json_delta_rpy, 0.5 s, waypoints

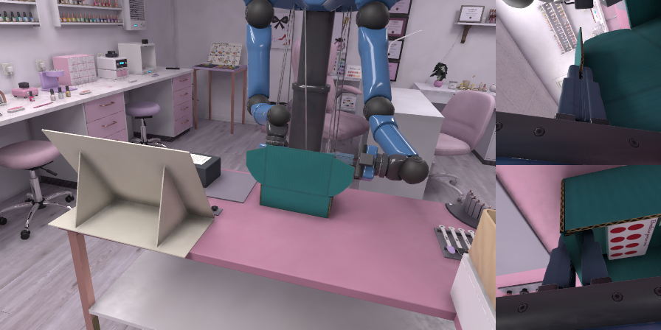R 501 -46 47, 34 -1 -94, 4 100 0, 13. L 564 147 185, -4 -100 0, 56 -2 -83, 2. Base. Camera 1536 164 546, -89 -25 -39, -28 96 4

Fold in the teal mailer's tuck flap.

{"right": {"position": {"x": 0.0, "y": -0.2, "z": -5.3}, "rotation": {"roll": -0.1, "pitch": 0.2, "yaw": 0.1}, "grip": 0.01}, "left": {"position": {"x": 1.5, "y": 1.3, "z": -2.3}, "rotation": {"roll": 0.3, "pitch": -3.9, "yaw": 0.1}, "grip": 0.34}, "base": {"forward": 0.0, "left": 0.2, "turn_left": 0.0}}
